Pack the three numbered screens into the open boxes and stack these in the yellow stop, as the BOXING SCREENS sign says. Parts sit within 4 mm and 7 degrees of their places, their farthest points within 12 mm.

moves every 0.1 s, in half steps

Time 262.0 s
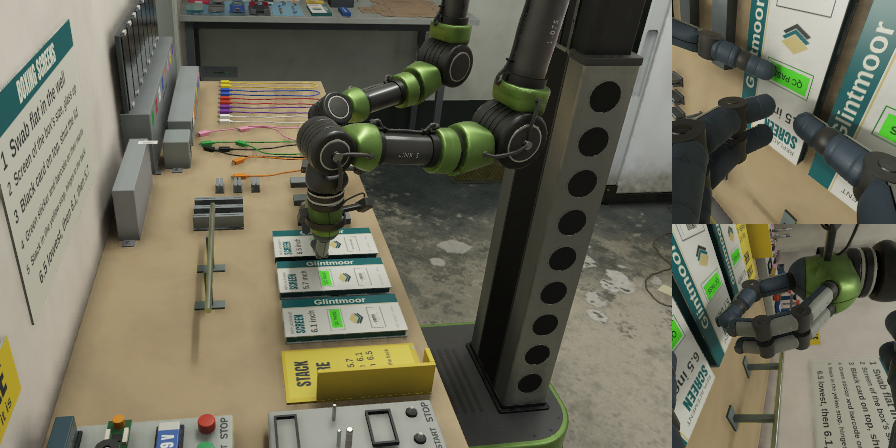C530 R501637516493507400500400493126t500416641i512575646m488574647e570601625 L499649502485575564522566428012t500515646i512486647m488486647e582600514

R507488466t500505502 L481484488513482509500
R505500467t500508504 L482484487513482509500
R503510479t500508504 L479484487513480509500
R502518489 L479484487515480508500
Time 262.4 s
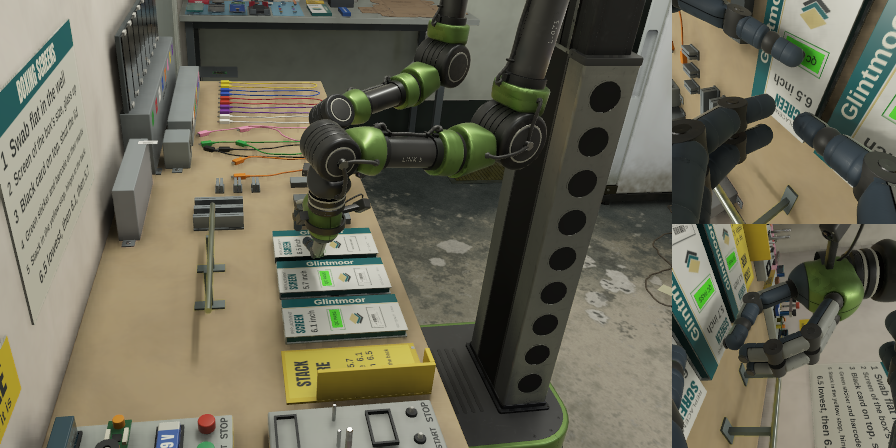C530 R501638512493507400500400493126t500423645i512575646m488574647e569601623 L495647500475569568526572436012t500515646i512486647m488485647e581600513

R503520497t500502501 L479482487515480508500
R503516500 L481482488513482509500
R501510501t500501500 L481482488513482509500
R501498501 L478484494513480509500
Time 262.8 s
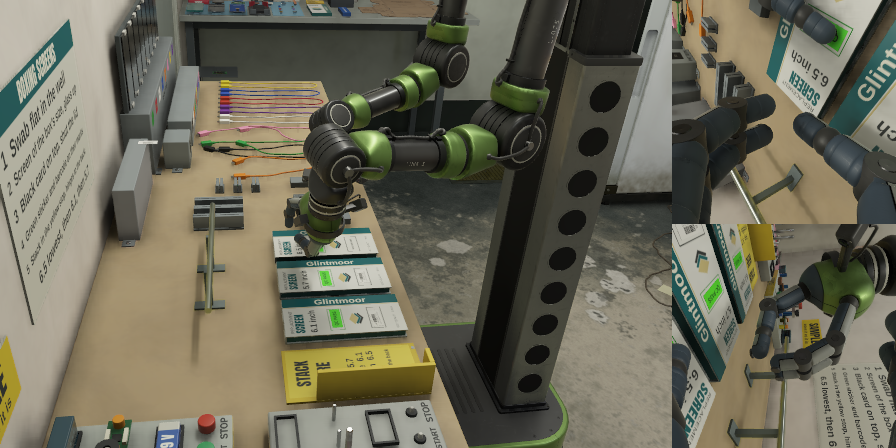C530 R501640511494507400500400493126t500425646i512575646m488574647e568601622 L491644498465562570528578444012t500515646i512486647m488485647e581600512

R500488503 L475484501512478508500
R500478508 L467482522512476508500
R500470518 L458480543510474509500
R498462550 L447478571510470509500
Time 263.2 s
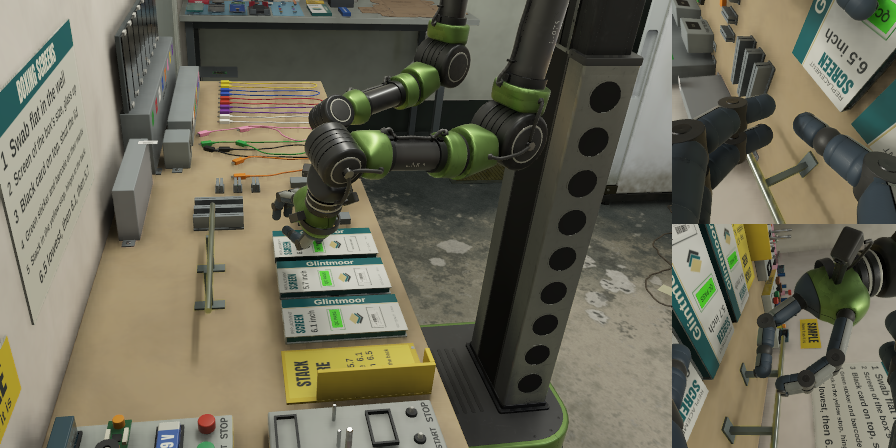C530 R501638512493507400500400493126t500425646i512575646m488574647e569601623 L486641500455557568531582452012t500515646i512486647m488485647e581600513

R500458581503500500500 L439476593509466511500
R512466610510504498500 L430476612509464511500
R528480625517508496500 L426474622509462511500
R543496629522510496500 L425474626508462509500
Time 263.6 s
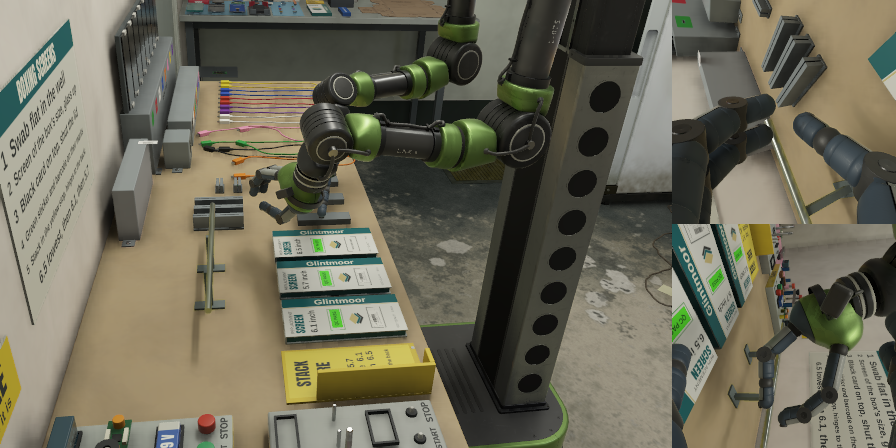C530 R503632529491513401498401487126t500425646i512575646m488574647e577601629 L473637518437550559535586464012t500515646i512486647m488485647e584601516

R551506632525512496500 L423474627508462509500
R554510632527514494500 L422472629509462511500
R557512631528514496500 L421474628509460511500
R557514631529514494500 L422474629509460511500
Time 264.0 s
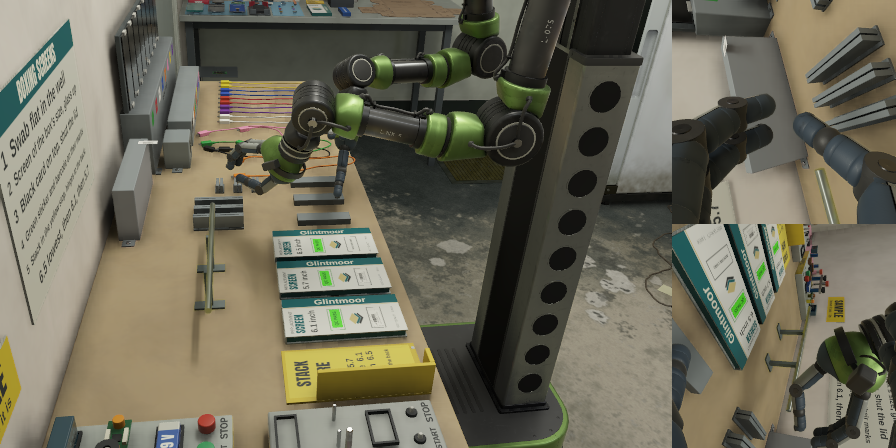C530 R510634550485528405495404472126t500425646i512575646m488574647e593598637 L460633537423545546537589475012t500515646i512486647m488485647e583601517

R557514631529514494500 L422474626508460509500
R557514629527514494500 L420478622506460511500
R553512620525514496500 L420482613506458511500
R544510595521510497500 L419488602505456512500
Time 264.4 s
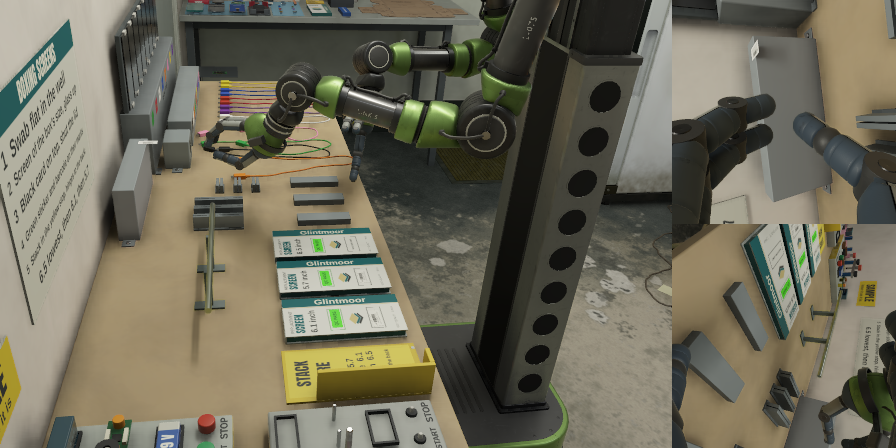C530 R518637571478542412490409459126t500425646i512575646m488574647e609593639 L446630555412539529536592486012t500515646i512486647m488485647e574599521

R532508569515508498500 L419492594505454512500
R519504539510504498500 L417498584503452511500
L415500577503450511500
L416504570502450510500
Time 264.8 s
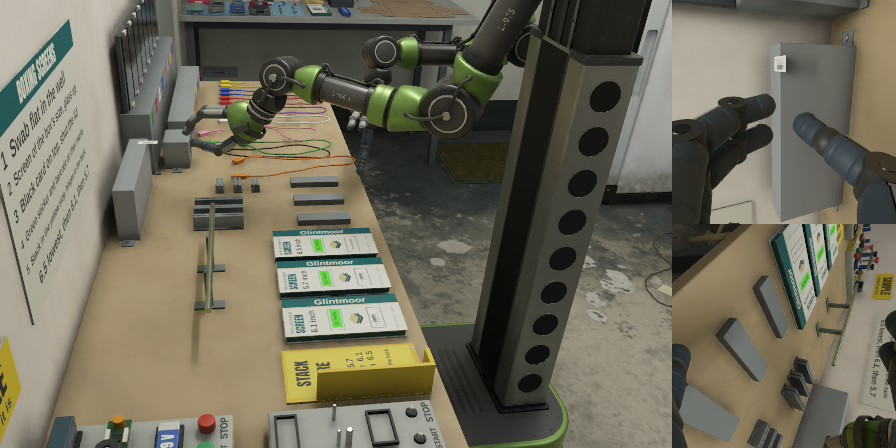C530 R521637578477547415488412455126t500425646i512575646m488574647e615590637 L432630568406533505532595497012t500515646i512486647m488485647e560595530

L419508564502454510500
L426518549500464508500
L435528531502476507500
L444534512
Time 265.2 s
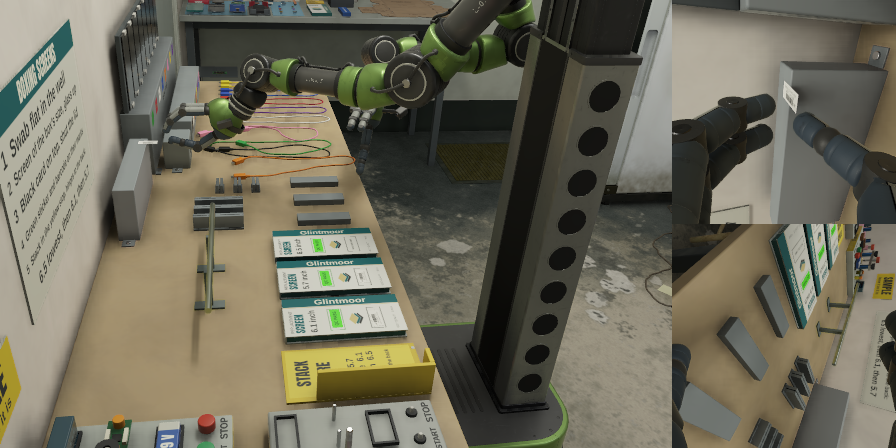C530 R521638578477547415488412454126t500425646i512575646m488574647e616590637 L420632575405528488528596503012t500515646i512486647m488485647e544585542

L452532497
L461522492
L471512493
hold
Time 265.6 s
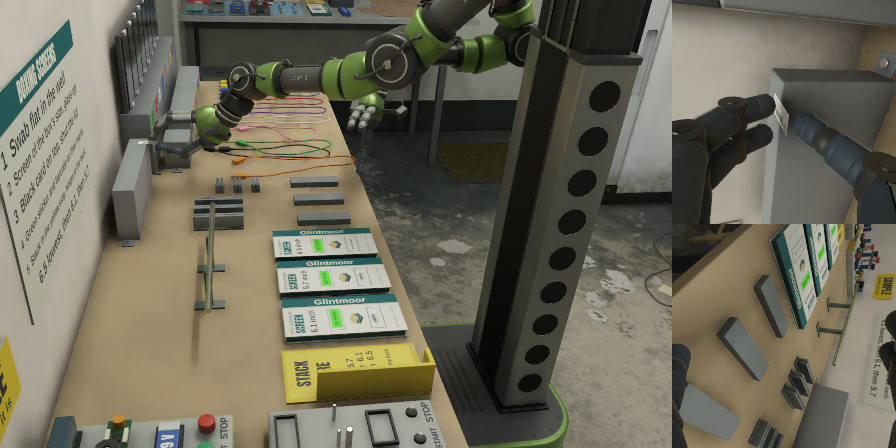C530 R521638578477547415488412454126t500425646i512575646m488574647e616590637 L413637574405528486527596504012t500515646i512486647m488485647e535578545

L494502497
hold
hold
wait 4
L503498497
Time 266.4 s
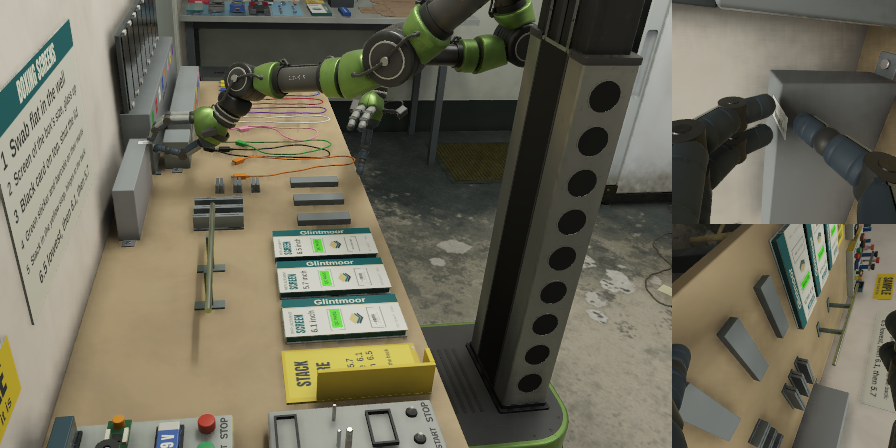C530 R521638578477547415488412454126t500425646i512575646m488574647e616590637 L412637574405528486528596504012t500515646i512486647m488485647e534577545

hold
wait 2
Lt500495500i500505500m500505500
Lt500494500i500506500
Lt500494500i500506500m500506500
